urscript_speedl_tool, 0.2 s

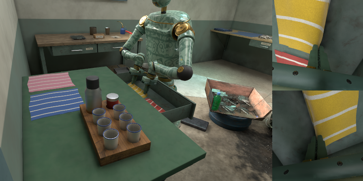R 11 610 1339, -22 97 -13, -85 -26 -47, 2. L 107 614 1178, -23 97 -12, 84 26 48, 2. Base. Camera 1297, 3 45 89, 100 -6 0

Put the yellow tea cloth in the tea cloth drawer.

speedl(in_tool([0.001, 0.001, -0.002, 0.00, 0.00, 0.00]), a=5) # right
rq_move(222) # right
speedl(in_tool([0.001, -0.002, 0.002, -0.05, 0.00, 0.00]), a=5) # left
rq_move(222) # left
set_base([0.000, 0.000, 0.00])
